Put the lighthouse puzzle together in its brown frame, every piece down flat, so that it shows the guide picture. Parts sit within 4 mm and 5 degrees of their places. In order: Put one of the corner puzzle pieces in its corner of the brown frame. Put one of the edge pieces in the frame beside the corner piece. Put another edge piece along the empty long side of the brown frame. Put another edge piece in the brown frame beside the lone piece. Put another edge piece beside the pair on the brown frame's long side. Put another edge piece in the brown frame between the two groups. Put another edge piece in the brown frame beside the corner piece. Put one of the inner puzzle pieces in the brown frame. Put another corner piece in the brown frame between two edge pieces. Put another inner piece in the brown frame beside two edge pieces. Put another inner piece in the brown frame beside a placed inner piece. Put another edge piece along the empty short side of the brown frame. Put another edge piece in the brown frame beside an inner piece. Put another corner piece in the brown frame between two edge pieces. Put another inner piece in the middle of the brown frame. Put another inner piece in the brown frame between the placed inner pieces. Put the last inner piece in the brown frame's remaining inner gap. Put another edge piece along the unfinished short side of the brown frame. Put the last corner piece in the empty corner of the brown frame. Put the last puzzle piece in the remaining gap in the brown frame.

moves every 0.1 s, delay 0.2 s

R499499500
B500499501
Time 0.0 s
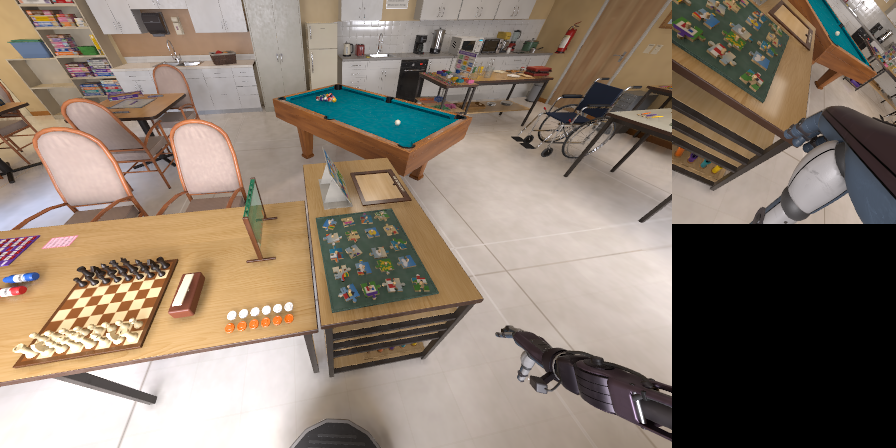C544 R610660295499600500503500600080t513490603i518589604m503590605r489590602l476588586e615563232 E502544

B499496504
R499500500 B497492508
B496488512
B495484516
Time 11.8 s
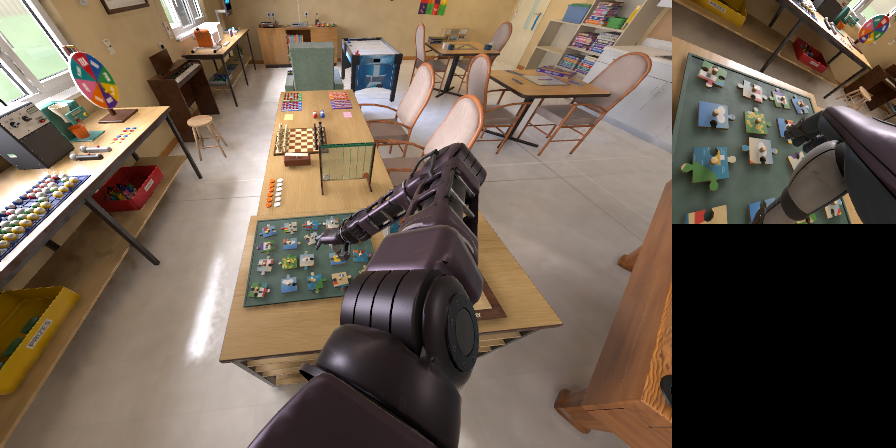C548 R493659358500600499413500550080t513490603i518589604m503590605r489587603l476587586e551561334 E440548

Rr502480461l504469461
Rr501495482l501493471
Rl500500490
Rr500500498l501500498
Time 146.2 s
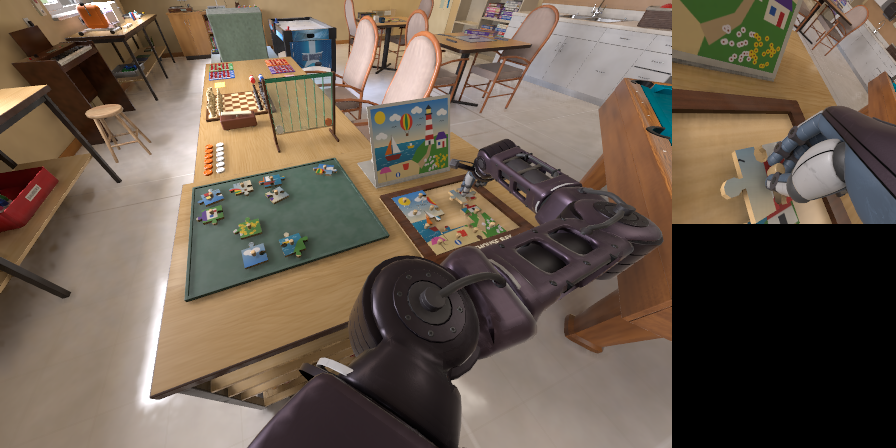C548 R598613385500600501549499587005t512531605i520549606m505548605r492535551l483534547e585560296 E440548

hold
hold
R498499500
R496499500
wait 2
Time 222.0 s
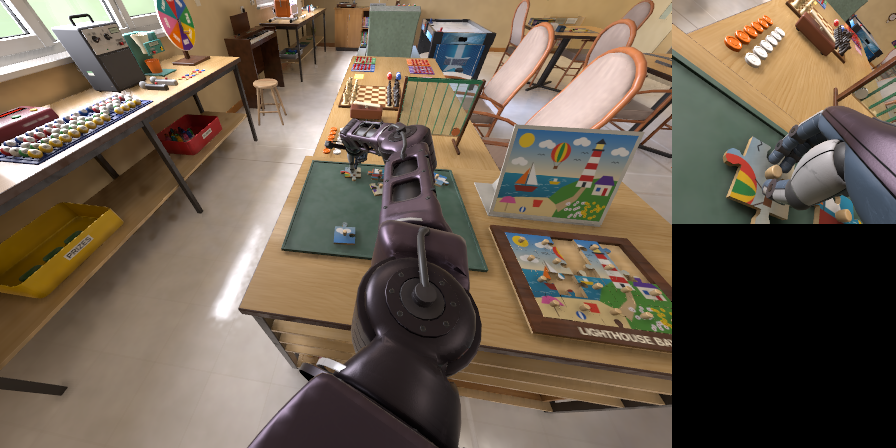C548 R514620426500600500526500597012t513526605i520551606m506551606r491534556l482532550e532556342 E440548

Rt500502499i500493499
R500499498t500506498i499497498m499497498r500500499l500500499
Rr500500497l501500498
Rt501507498i499500499
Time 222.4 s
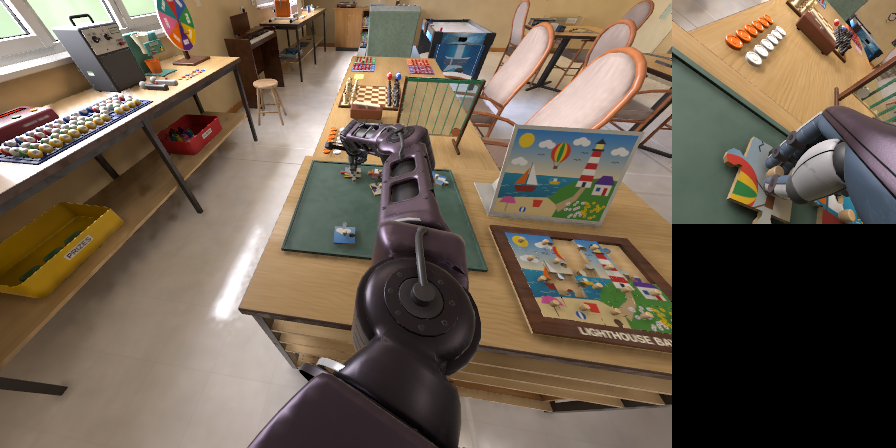C548 R514621426500600500526500597005t512528605i521545606m506547607r491534556l482532550e531557342 E440548

Rl501500498
R500495498r500501498
R500490498
R503483495500502500500
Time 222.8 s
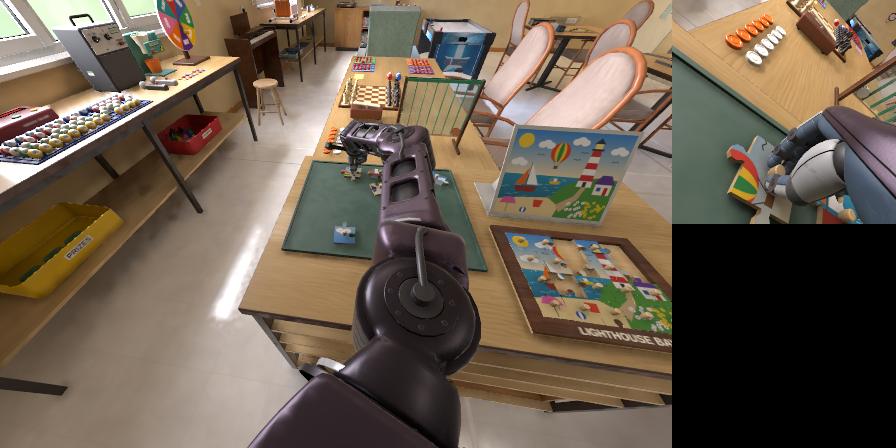C548 R514621426500600500526500597005t513530605i520547606m505547606r491534553l482532548e531557342 E440548

R509478489500504500500i499497499r500500499l500501499
R521479478500508500500
R535484465500512500500
R545489456500516500500
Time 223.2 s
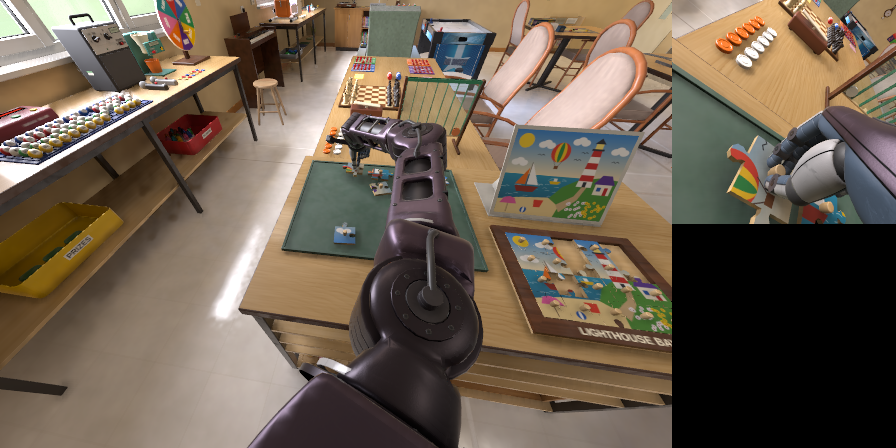C548 R517614423500600500530500596005t513530605i520547606m505547606r492535551l482533547e536555341 E440548

R549494453500518500500e552512469
R549497453499518500500e546508467
R550498453499519500500e541495467
R551498455499519500500e536482467
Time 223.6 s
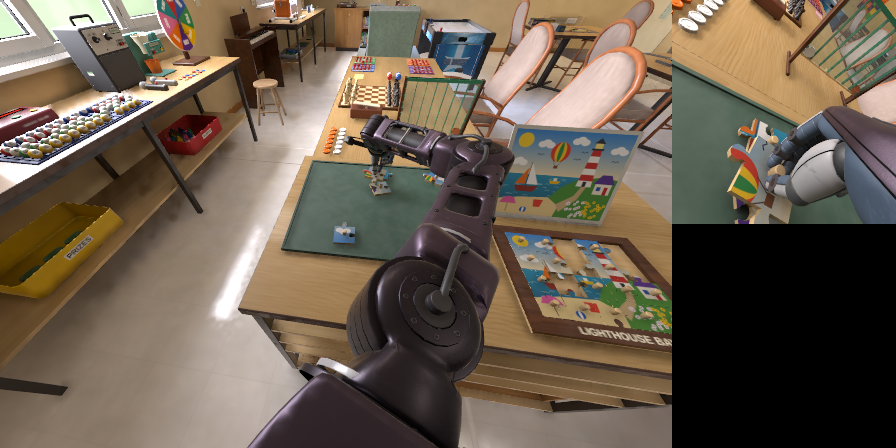C548 R535610406500600501550499586005t513530605i520547606m505547606r492535551l482533546e558557330 E440548

R552499455499518500500
R553499456499518500500e524464468
R553500456499519500500e516451471
R552498457499519500500e509450474
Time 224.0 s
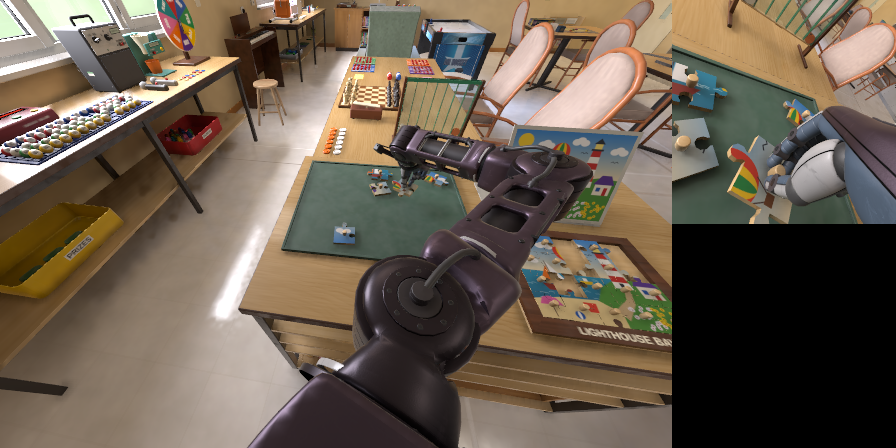C548 R556610388499600501571500571005t513530605i520547606m505547606r492535551l482533546e574553315 E440548

R552498458499518500500t499505499e509465472
R554498459499518500500e510479471
R554499460500518500500
R554500460499519500500
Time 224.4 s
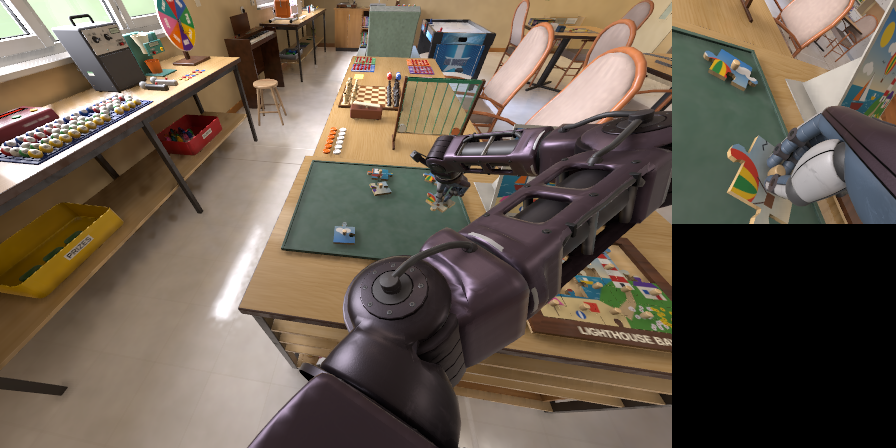C548 R578609371499600500587500549005t512529605i520547605m505547606r492535551l482533546e580535303 E440548

R554500461499519500500
R554499462499518500500
R555499462500518499500
R556500462499518500500e499489491
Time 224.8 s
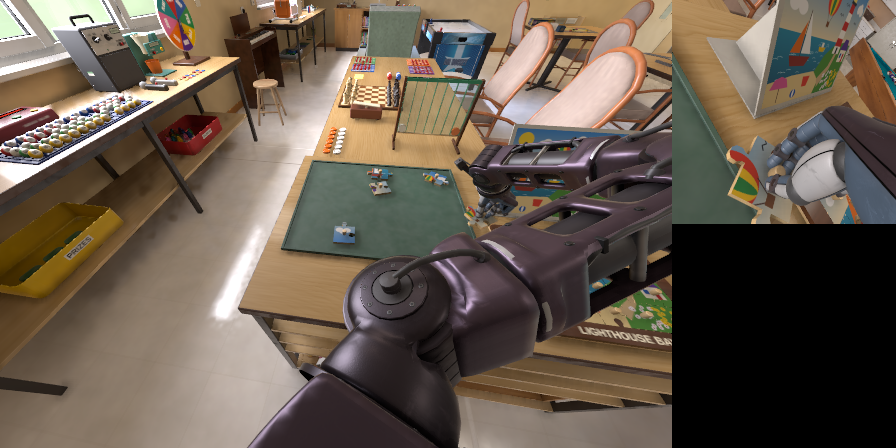C548 R601609355499600500597501525005t512529605i520547605m505547606r492535551l482533546e584531290 E440548

R556500463499518500500e492481505
R556499465500518499500e490483514
R557499465500519499500e495497513
R555500467500518499500
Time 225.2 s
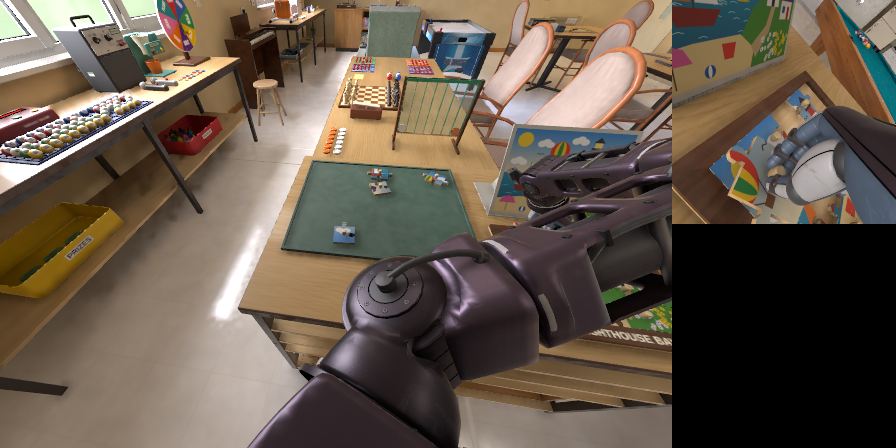C548 R625610339498600500600502499005t512529605i520547605m505547606r492535551l482533546e584527285 E440548

R549502471500515499500
R539505477499512500500
R526508484499509500500
R513508492499505499500
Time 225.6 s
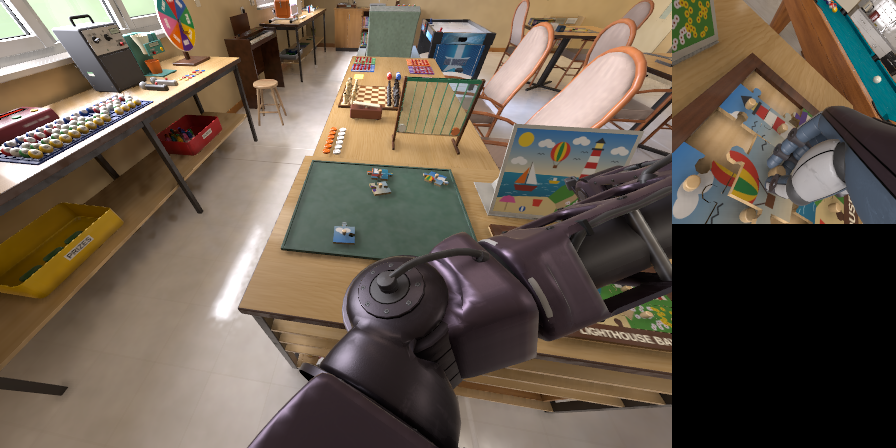C548 R647610327499600501597502476005t512529605i520547605m505548606r492535551l482533546e585530287 E440548

R503504497
hold
hold
hold
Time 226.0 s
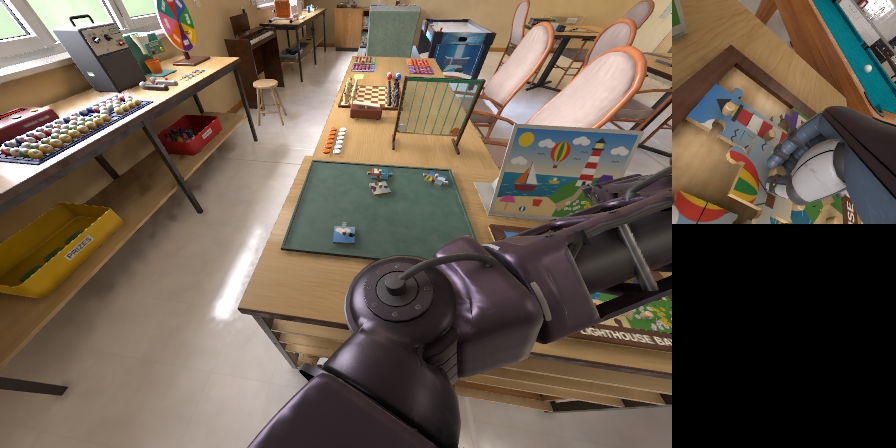C548 R653613323499600500595501469005t512529605i520547605m505548606r492535551l482533546e587537287 E440548

hold
hold
R498499500
R497499501
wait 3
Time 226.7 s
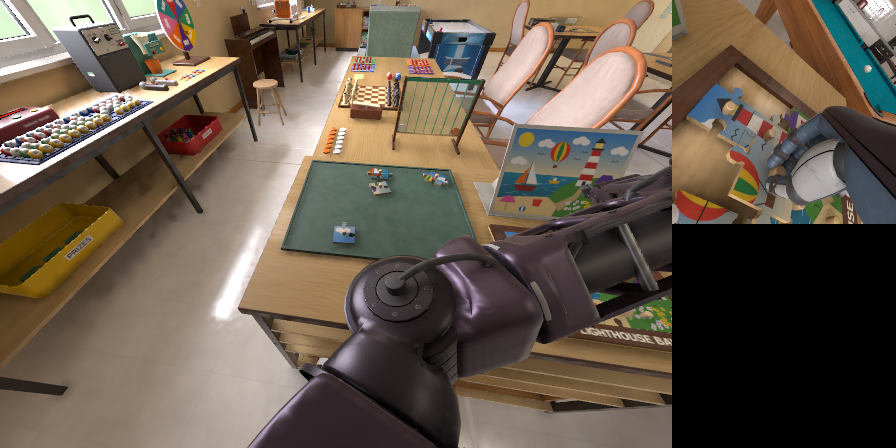C548 R652613324499600500595501470005t512529605i520547605m505548606r492535551l482533546e587537287 E440548

R498500500
R498502501
R498504502
R498504503501499500500
R498504503
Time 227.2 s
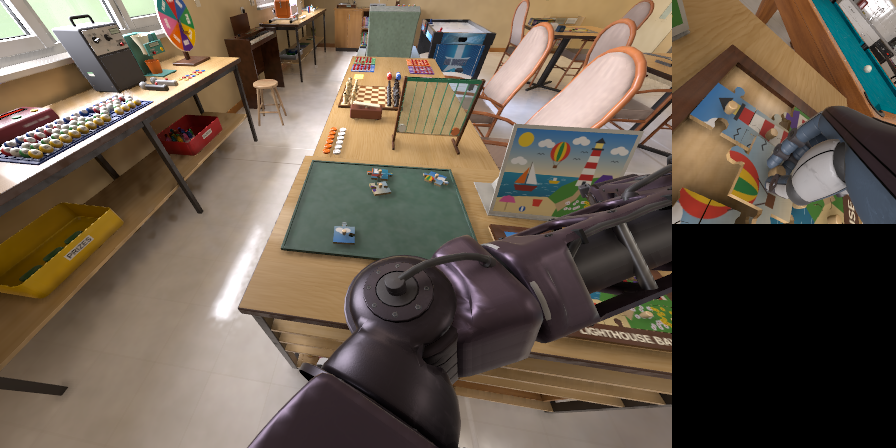C548 R652613324499600500595501470005t512529605i520547605m505548606r492535551l482533546e587538288 E440548

R498505501
R498505500
R498505500t501505498
R499504500
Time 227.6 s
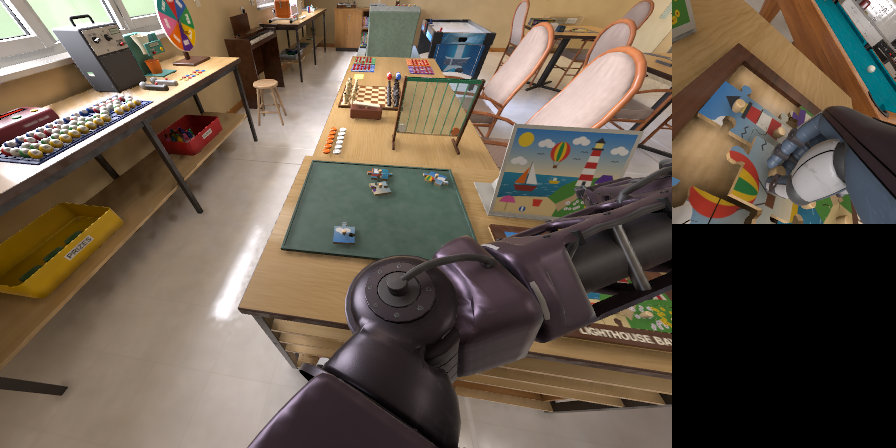C548 R652616325499600501596501470005t512529605i520547605m505548606r492535551l482533546e587539288 E440548

R499503500
R498503500
R498503499
R498503499
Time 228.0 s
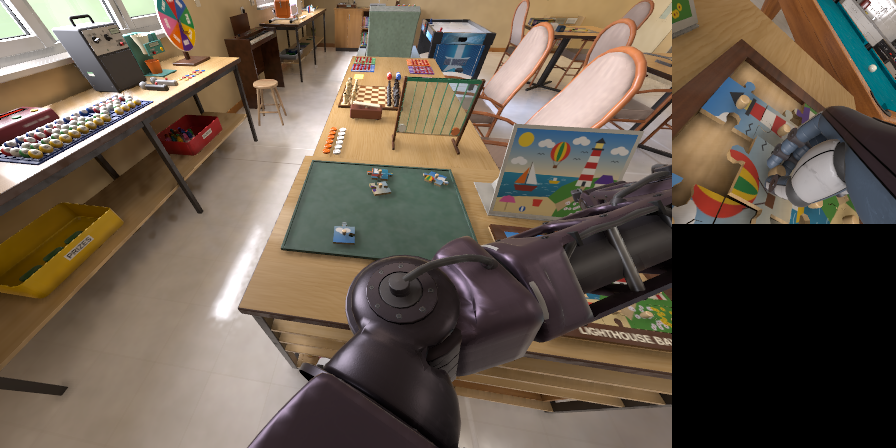C548 R652618325499600500596501470005t512530604i520547605m505547606r492535551l482533546e587541289 E440548

R499504499500499500500
R498504500
hold
hold
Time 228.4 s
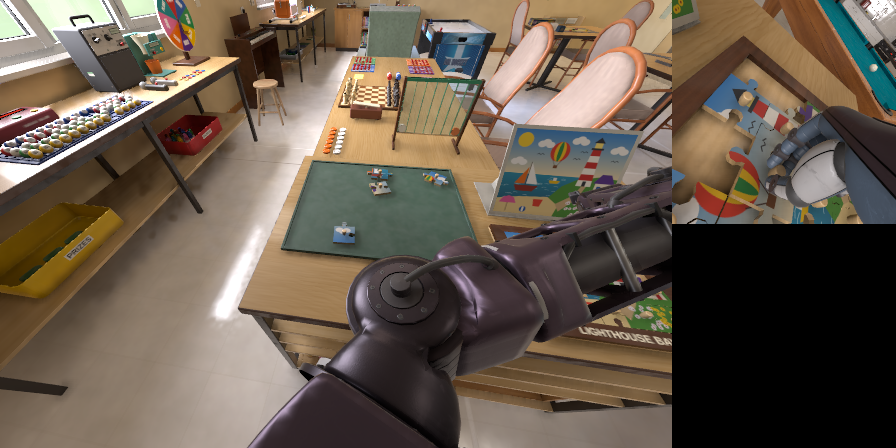C548 R652620325499600500596501471005t512530604i520547605m505547606r492535551l482533546e587542289 E440548

R499499499
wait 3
Rt500503499i500498499m500498499
R498498500t500501500i500499500m500499500
Rt500499500i500502500m500502500
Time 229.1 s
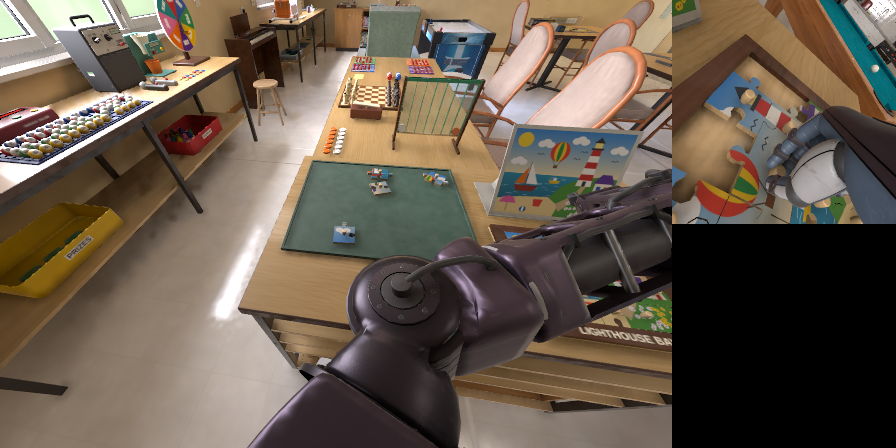C548 R652620325499600500596501471005t512529604i520547605m505547606r492535551l482533546e587543289 E440548

Rt500497500i500504500m500504500
R499498499t500493500i500508500m500508500
R499497499t500488500i500514500m500513500r500500502l500500501
R498491499t500492500i500511500m500510500r500499503l500499502
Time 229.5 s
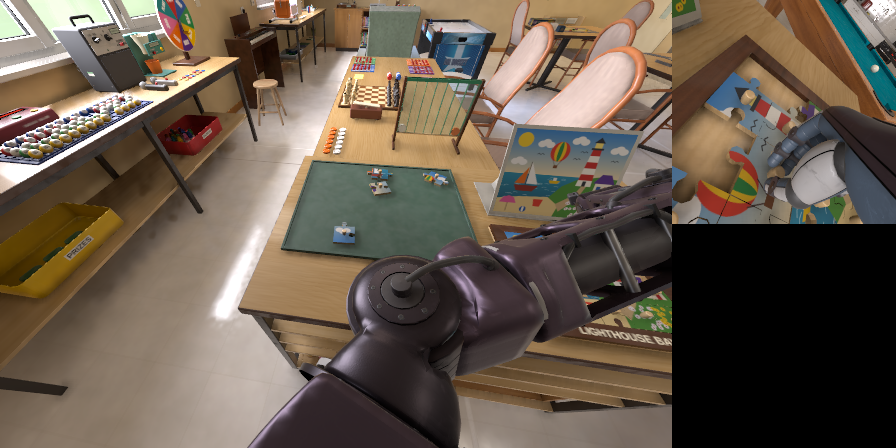C548 R652620326499600500596501471010t512527604i520549605m505550606r492535551l482533546e587543289 E440548

R498486500
R498484500r500500502
R498486499r500500502l500500501
R499482499
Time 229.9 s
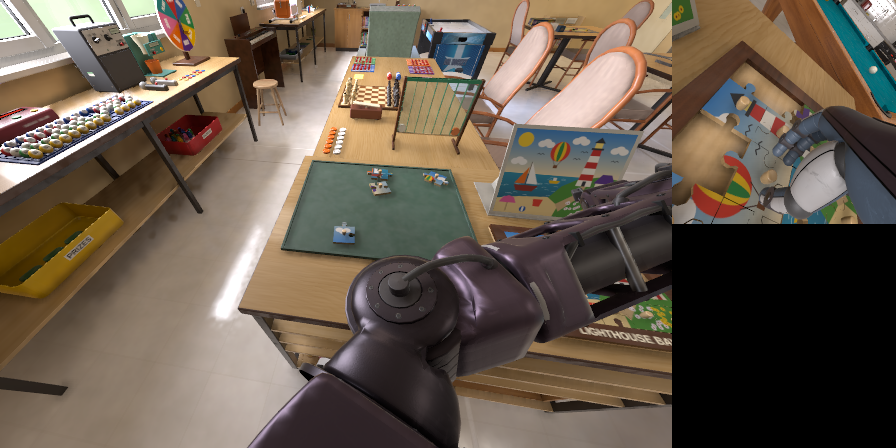C548 R652616326499600500596501471031t512518605i520561605m505561606r492534554l482532548e587540288 E440548

R499479500l500500501
R498481499
R498488499
R499493500
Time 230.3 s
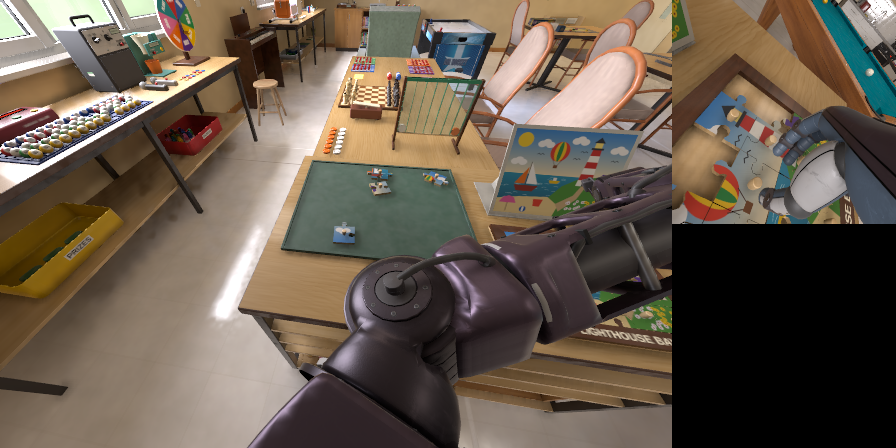C548 R652609326499600500596501471031t512518605i520562605m505562606r492534555l482532549e587536287 E440548

hold
hold
hold
B504502495
B514508482
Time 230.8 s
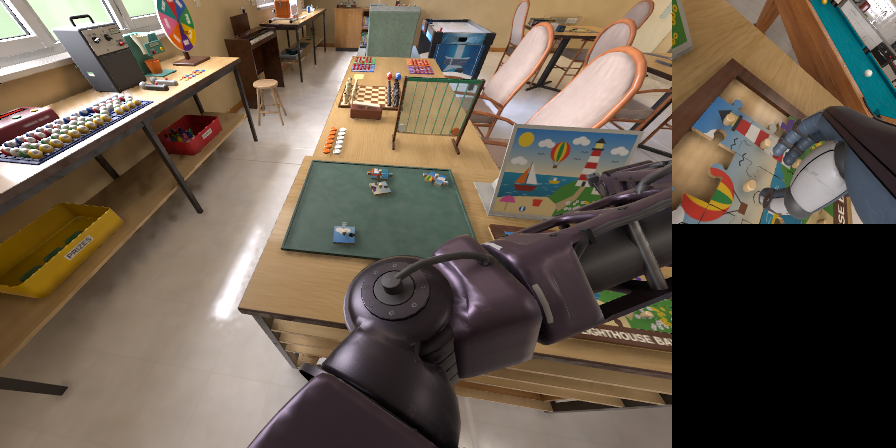C548 R652607326499600500596501471031t512518605i520562605m505562606r492534556l482532550e586534286 E440548

B528516464
B539522450
B545524443
B543523445
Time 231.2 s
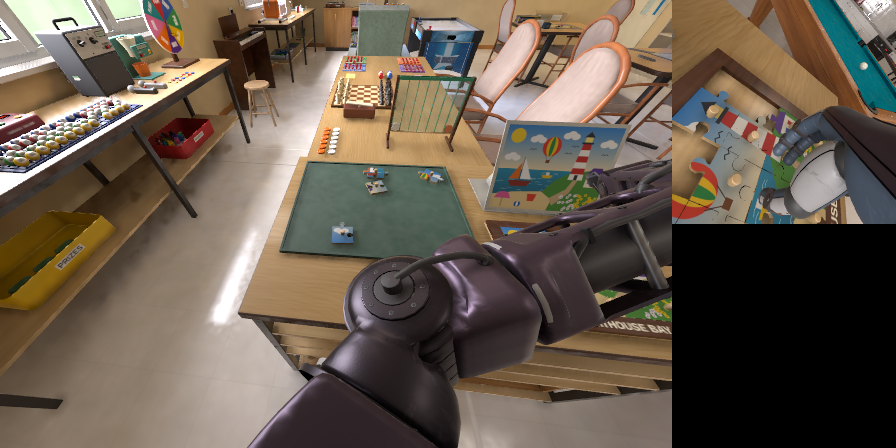C548 R651608325498600500596502471031t512518605i520562605m505562606r492534556l482532550e584534286 E440548

B535519456
B522512472
hold
hold
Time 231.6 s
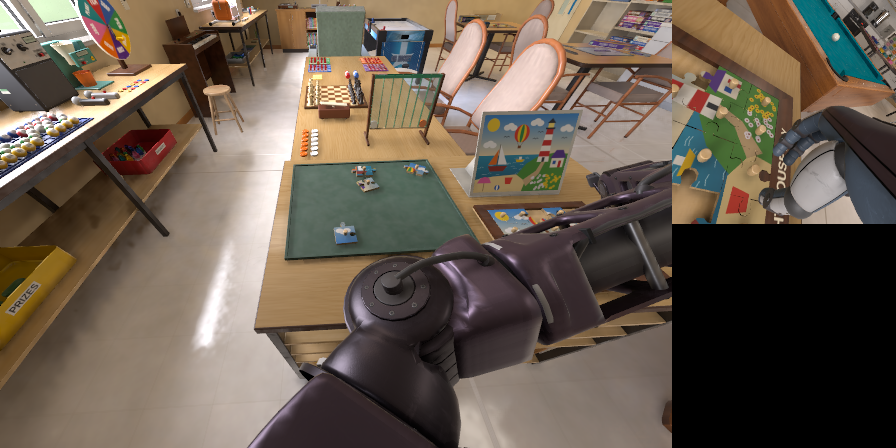C548 R653606326499600500596501471031t512518605i520562605m505562606r492534556l482532550e588534287 E440548

hold
hold
hold
hold
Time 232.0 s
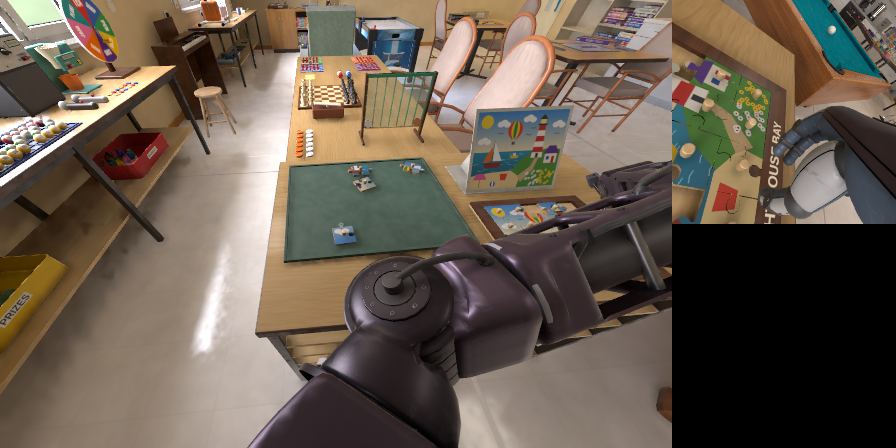C548 R652607326498600500596502471031t512518605i520562605m505562606r492534556l482532550e586534286 E440548

hold
R492500505500498500500
R482500512500494500500
R468499523500490500500
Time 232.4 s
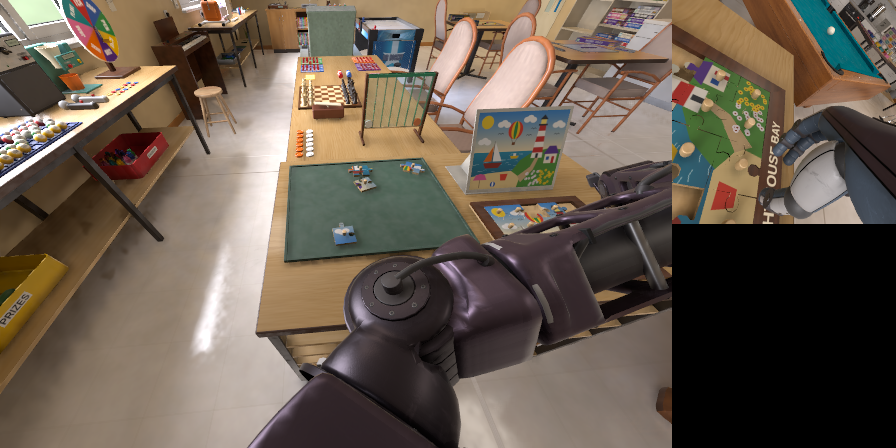C548 R652607325499600500596501471031t512518605i520562605m505562606r492534556l482532550e586534286 E440548

R457500533500486500500
R450501538500483499500
R447502539500483500500
R447502540501483500500
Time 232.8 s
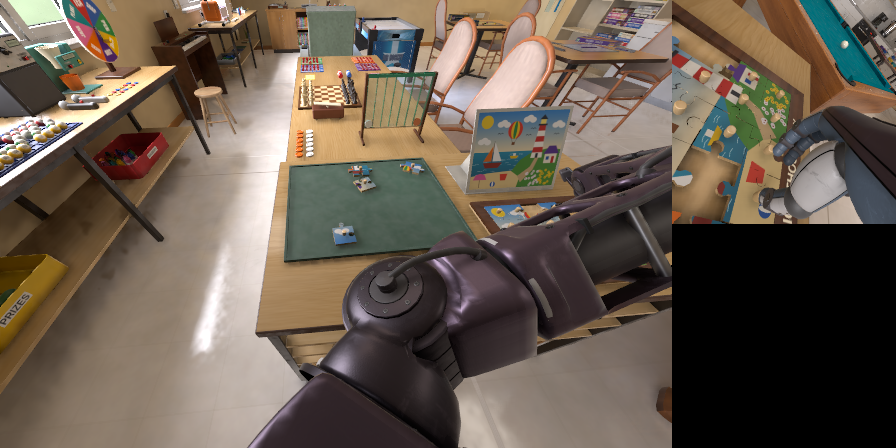C548 R641607334499600500599501484031t512518605i520562605m505562606r492534556l482532550e584528289 E440548

R447501540501482500500
R447501540500482500500
R447502539500483501500
R447502540500483501500
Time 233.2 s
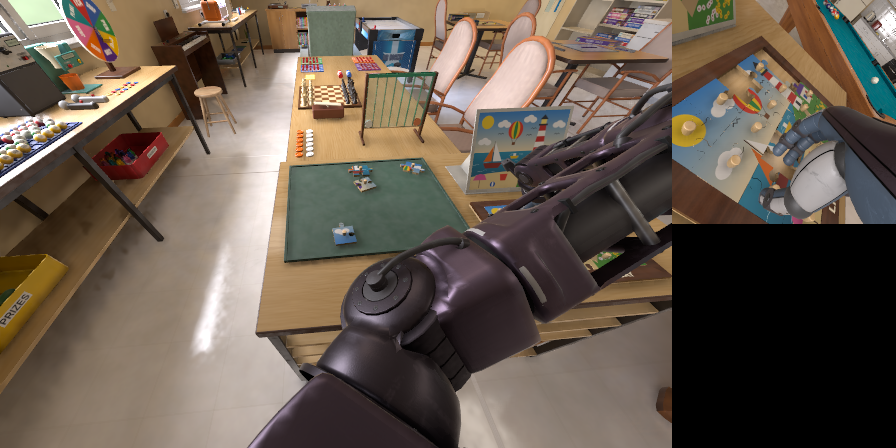C548 R620608351500600500600500509031t512518605i520562605m505562606r492534556l482532550e579523296 E440548

R448501540501482500500
R448501540501482500500
R447502540500482500500
R447502540500483500500
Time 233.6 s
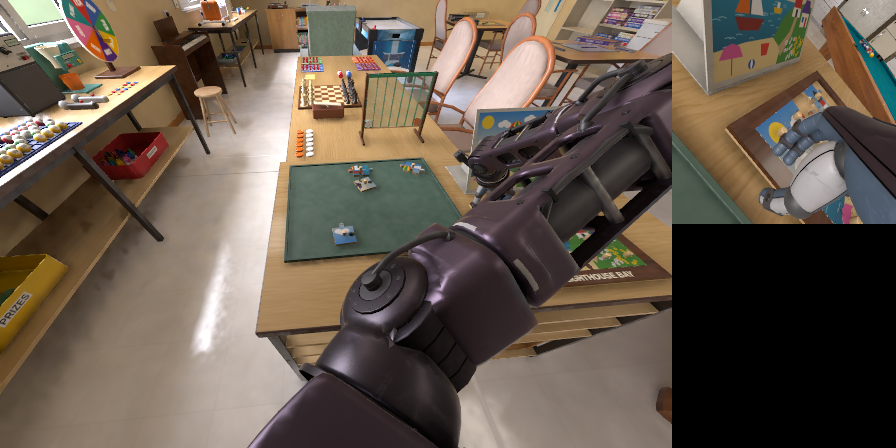C548 R599609367500600500594500534031t512518605i520562605m505562606r492534556l482532550e574523305 E440548

R447502540501482500500
R448501539501482500500
R447501539501482500500
R448502539500483500500
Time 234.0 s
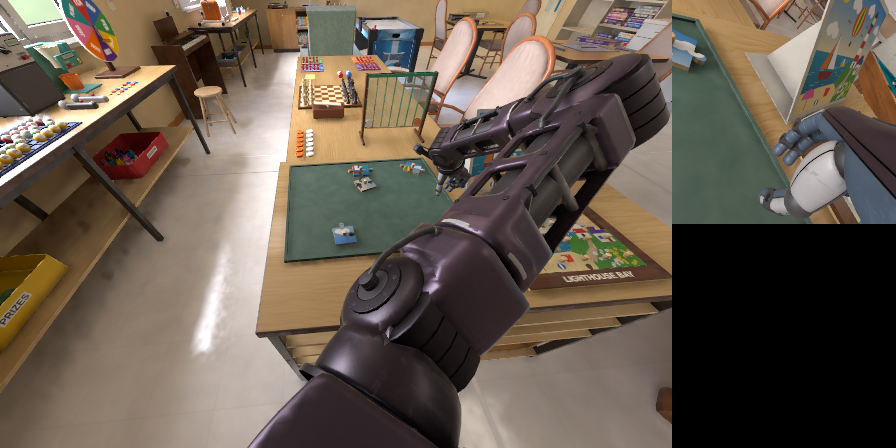C548 R577610384500600500583500556031t512518605i520562605m505562606r492534556l482532550e569527315 E440548

R448502540500483500500
R447502540501482500500
R447502540501482500500
R448501539501483500500
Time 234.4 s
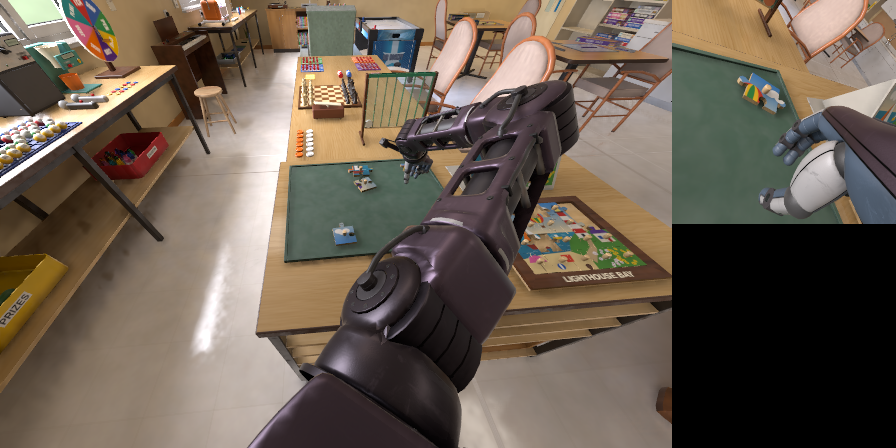C548 R556610401500600499566501575031t512518605i520562605m505562606r492534556l482532550e562536325 E440548

R449502539501483500500
R453502536501484500500
R460502531501486500500
R470501522501490500500
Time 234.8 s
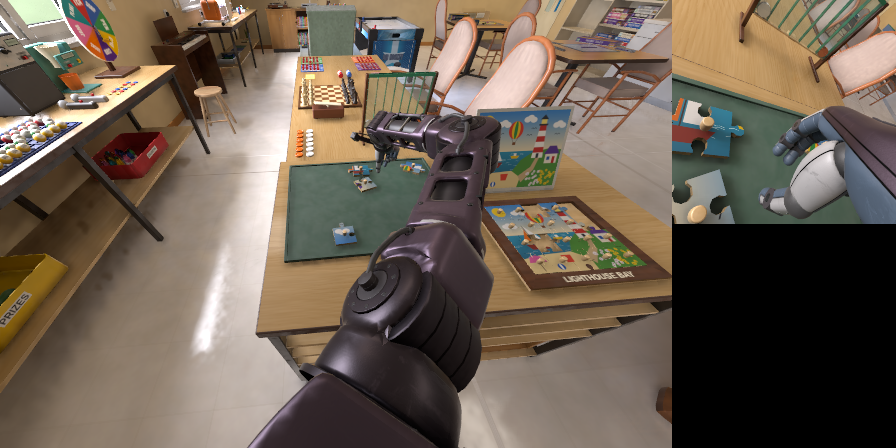C548 R534611417500600499545501589031t512518605i520562605m505562606r492534556l482532550e550551335 E440548

R481500513501494500500
R491499506501497499500
hold
hold
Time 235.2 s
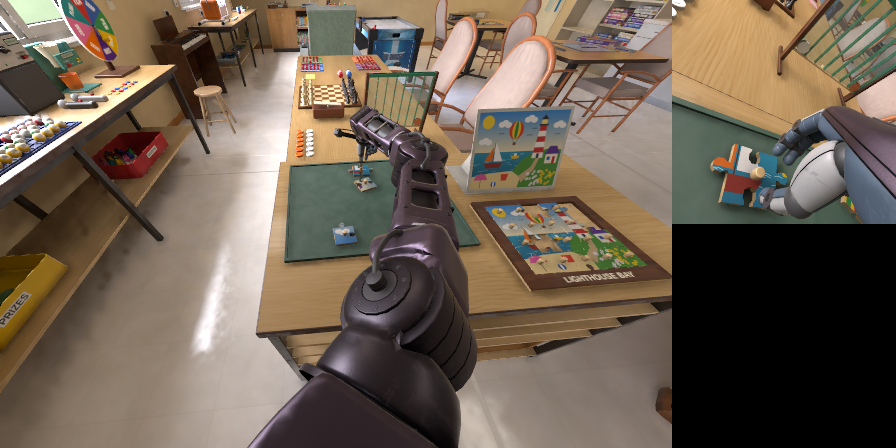C548 R521612427500600499531501595031t512518605i520562605m505562606r492534556l482532550e536562340 E440548

hold
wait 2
R500499498
R501499498
R501499498
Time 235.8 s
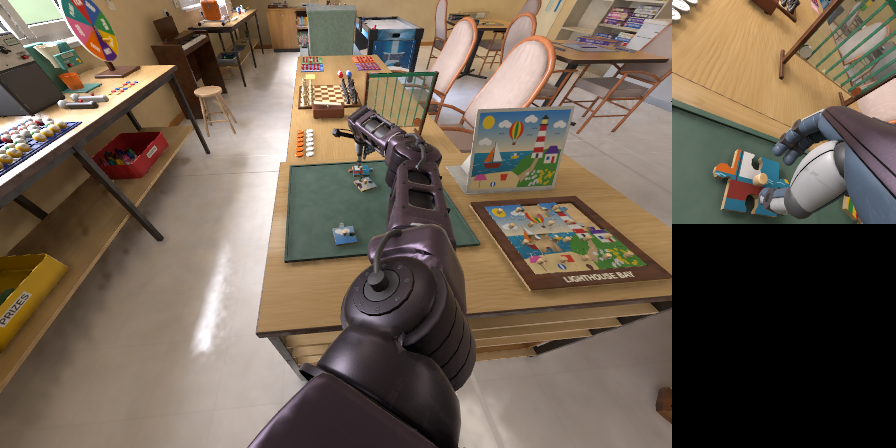C548 R521612428500600500530500595031t512518605i520562605m505562606r492534556l482532550e535562341 E440548

hold
hold
R500505499t500505500i500495500m500494500
R501511499
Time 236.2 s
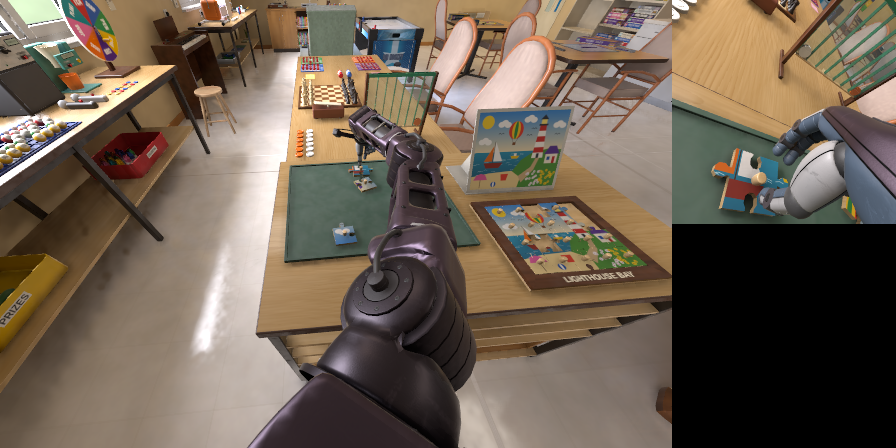C548 R521612428500600500530500595031t512518605i520562605m505562606r492534556l482532550e535562341 E440548

R501516499t500505500i500495500m500494500
R501516499t500505500i500494500m500494500
R500513498i500495500m500494500
R499508498t500504500i500494500m500494500
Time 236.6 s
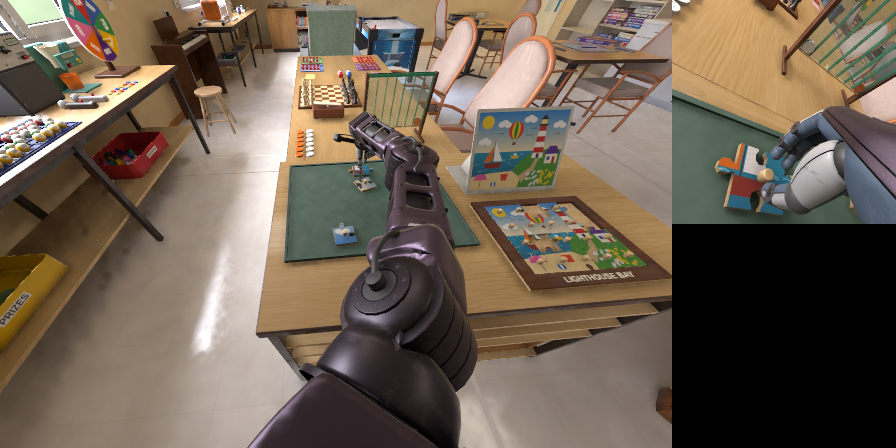C548 R522617428500600500530500595020t512523605i520556605m505555606r492534556l482532550e534564341 E440548

Rt500504500i500494500m500494499
Rt500505500i500494500m500494499
R500499499t500505500i499494500m500494500
Rt500501500m500499500
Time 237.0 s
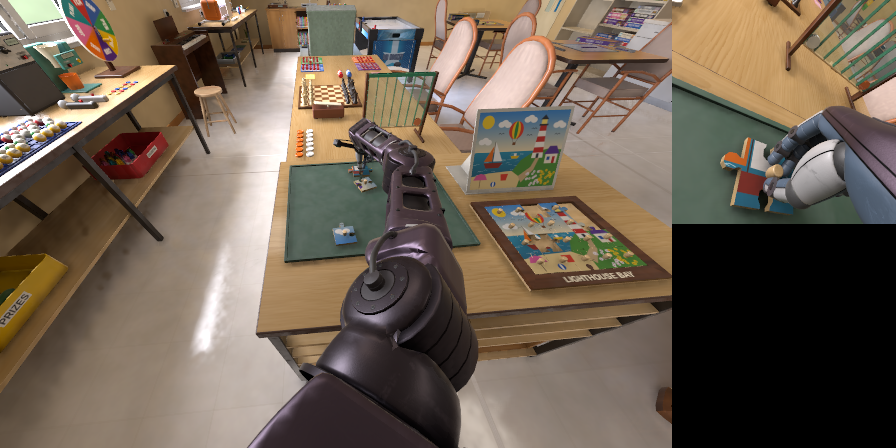C548 R521620428500600500530500595008t512528605i520549606m505548605r492534556l482532550e533566341 E440548

Rt501505498i499497498m500499499r500500499
Rr500500498l501501498
Rt501506498r500500497
R500496498
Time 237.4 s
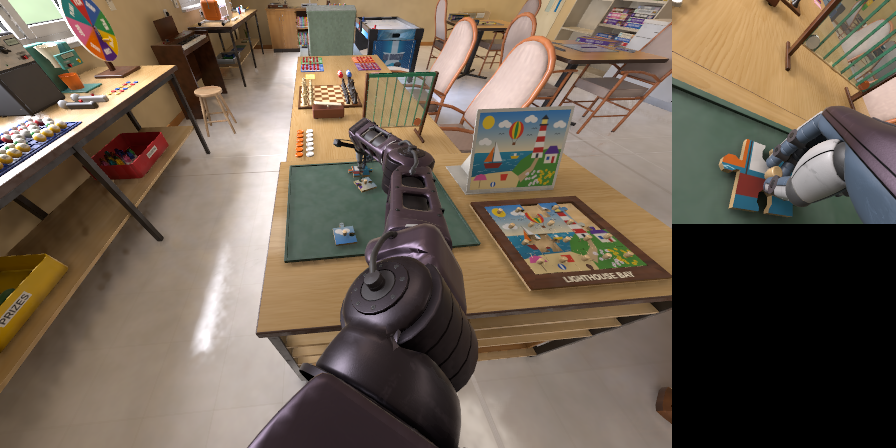C548 R522620428500600500530500595005t512528605i520547606m505545605r492534555l482532550e533566341 E440548

R500490498
R504483495t500504499r500501498l500500499
R511478490
R524478482501499501500
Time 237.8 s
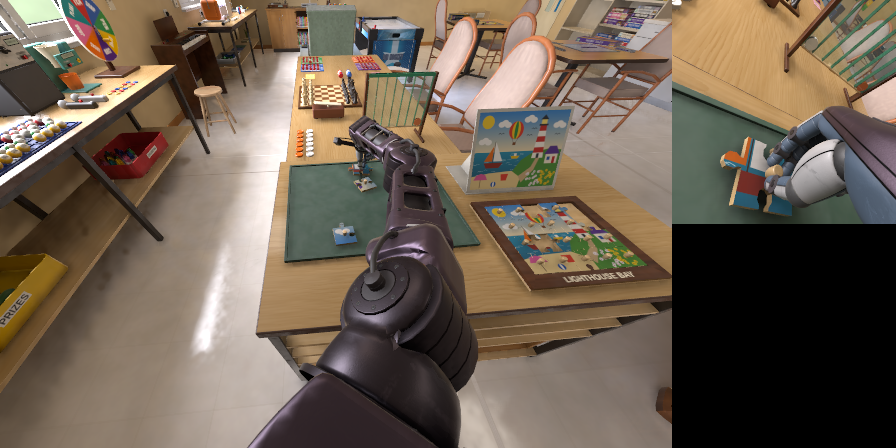C548 R522618428501600500530500595005t513529604i520548605m505546605r492534553l482533548e534565341 E440548

R539483471
R549489463e548451475
R554492459499500500500
R556496458
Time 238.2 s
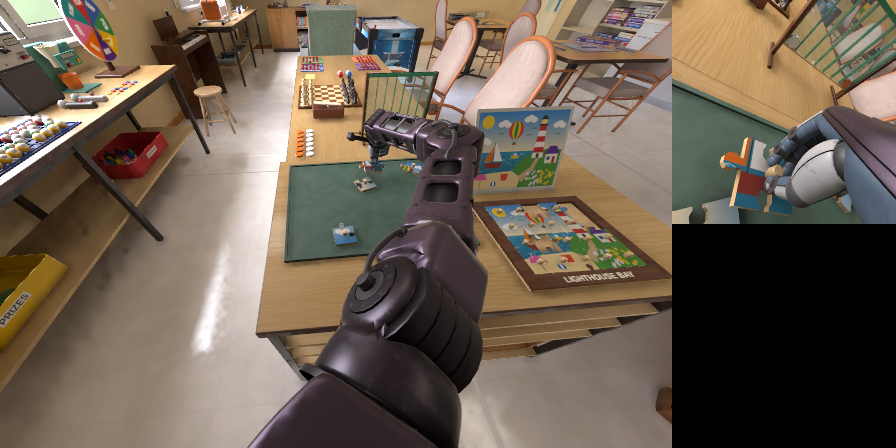C548 R534611420500600501529499596005t512529604i520548605m505546605r492535551l482533547e548553336 E440548

R556498458
R556498458
R556498458
R555499459
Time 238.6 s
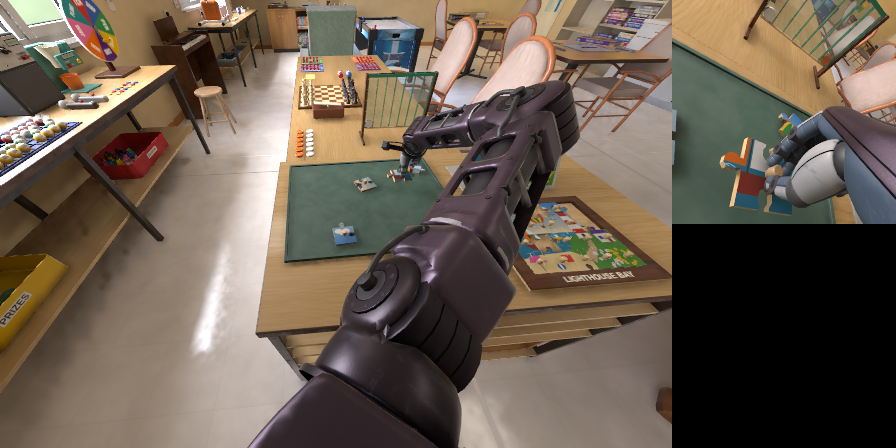C548 R557609403500600501529499596005t512529604i520548605m505546605r492535551l482533547e563535324 E440548

R554500460499499499500
R554500459
R555499459
R555499459
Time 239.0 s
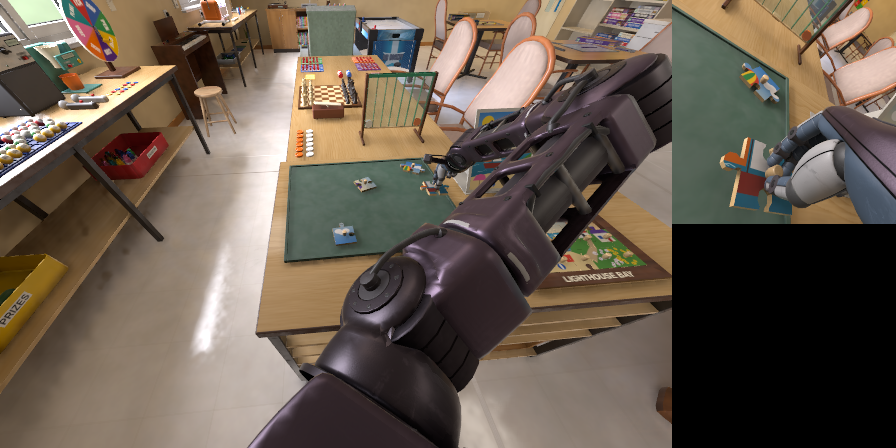C548 R580609387501600500529499596005t512529604i520548605m505546605r492535551l482533547e571526311 E440548

R554499459
R554500459
R555501459
R554502459e515530464
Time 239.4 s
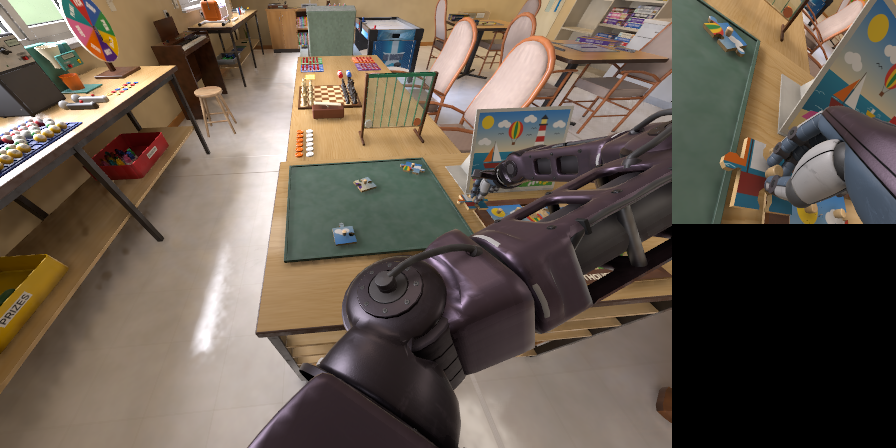C548 R603609370500600501529499596005t512529604i520548605m505546605r492535551l482533547e583529293 E440548

R552502460e505510481
R550501462500499499500e501501495
R547500466e501506499
R537502473500499499500e502514500
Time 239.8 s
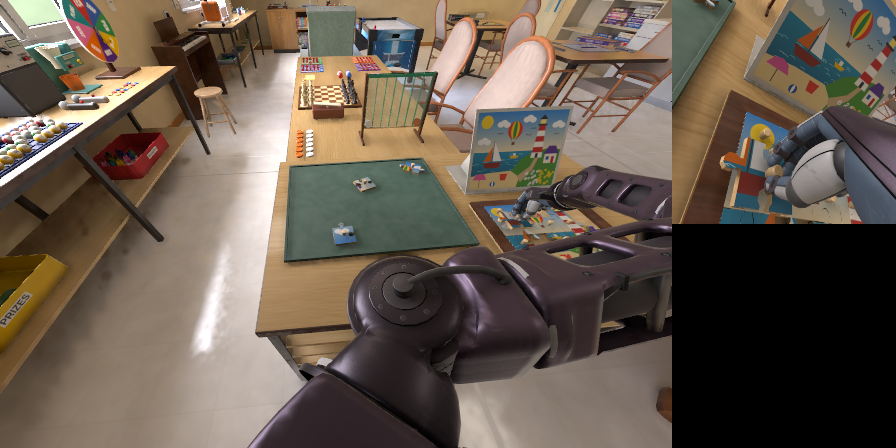C548 R626610354500600500529500596005t512529604i520548605m505546605r492535551l482533547e589540278 E440548

R525506481
R513506490
R504503496
hold
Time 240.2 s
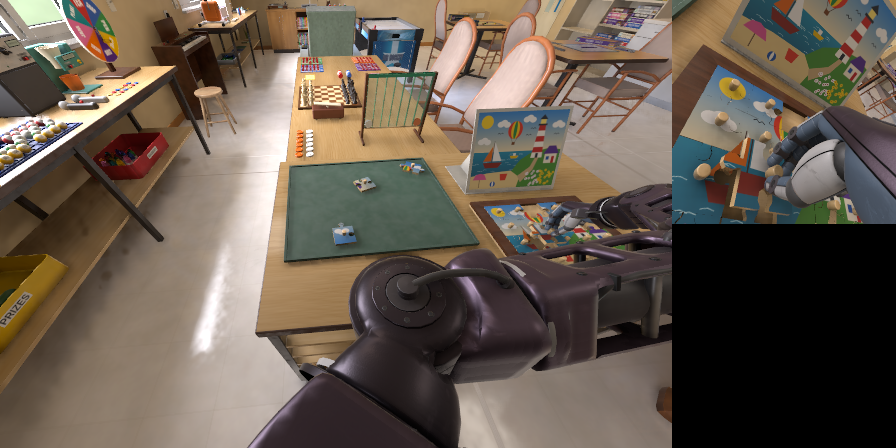C548 R640612344500600501528499596005t512529604i520548605m505546605r492535551l482533547e590544277 E440548

hold
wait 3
R497499500
hold
R498499500
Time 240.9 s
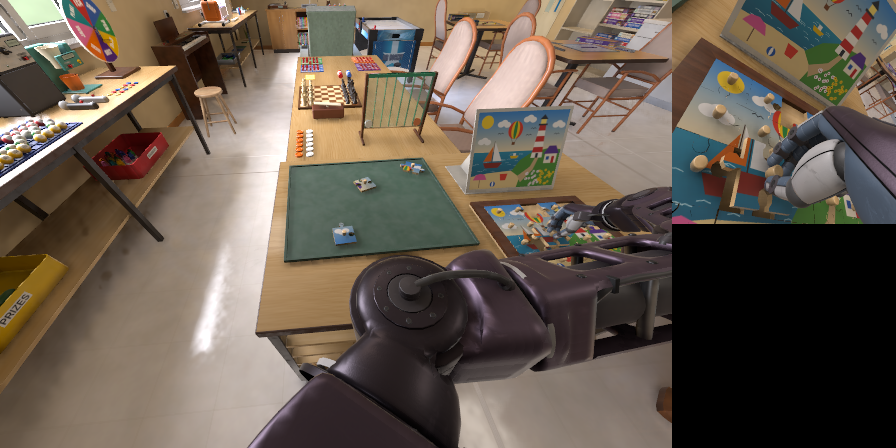C548 R641613343501600500528500596005t512529604i520548605m505546605r492535551l482533547e590546277 E440548

hold
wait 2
R498500500500500499500
R498502499
R498504499499501498500
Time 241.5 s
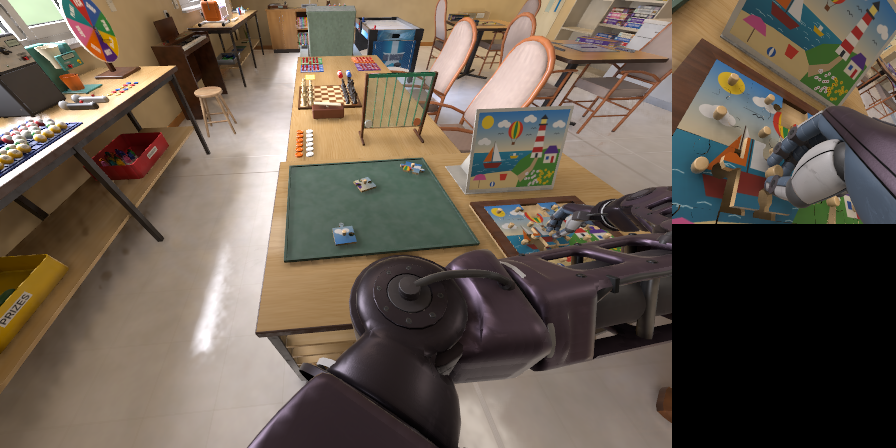C548 R640613343501600500528500596005t512529604i520548605m505546605r492535551l482533547e590546277 E440548

R499505499499502498500
R499505499499501498500
R498505499
R498505499500500499500
